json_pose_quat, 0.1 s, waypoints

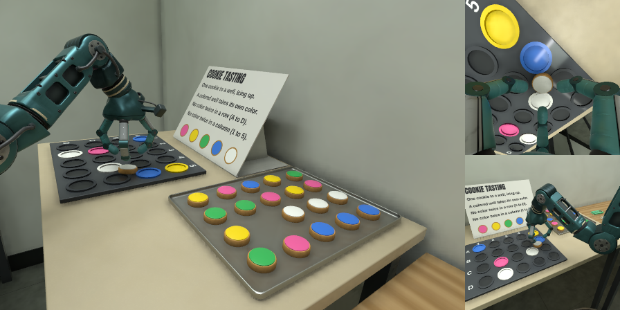R 408 125 58, -2 -1 -100, -100 -2 2, 52, tips 0 -34 139, 29 17 139, -30 17 139. Base. Camera 140 -502 296, 67 66 -33, 72 -70 5
{"arm": {"position": [0.408, 0.125, 0.058], "rotation": [0.009, 0.713, -0.701, -0.004], "gripper": 0.052, "thumb": [0.000, -0.034, 0.139], "index": [0.029, 0.017, 0.139], "middle": [-0.030, 0.017, 0.139]}, "base": [0.000, 0.000, 0.000]}

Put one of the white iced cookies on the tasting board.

{"arm": {"position": [0.409, 0.125, 0.051], "rotation": [0.025, 0.713, -0.700, -0.011], "thumb": [0.000, -0.035, 0.139], "index": [0.030, 0.017, 0.139]}, "base": [0.000, 0.000, -0.001]}
